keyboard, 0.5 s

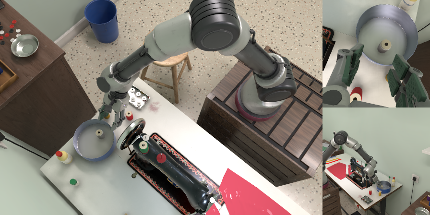R -199 1022 357, -32 87 -39, -77 0 63, 56. Camera 1138, 0 93 37, 100 0 0

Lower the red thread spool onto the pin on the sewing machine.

> d69 r2 w50 e1
